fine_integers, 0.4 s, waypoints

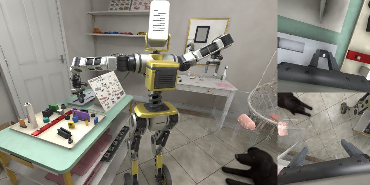R 192 -649 339, 0 0 -100, 0 100 0, 110. L 389 540 52, -11 -18 -98, -85 53 0, 27. Base. Camera -738 345 560, 89 -27 -37, -28 -96 4
19200,-64932,33853,6,31413,3,11000,38884,54010,5236,14362,-25814,1534,2673,0,0,0

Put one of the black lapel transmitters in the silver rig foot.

19205,-64918,33858,5,31414,1,11000,38897,54027,4335,14365,-25807,1514,12,-12,2,0
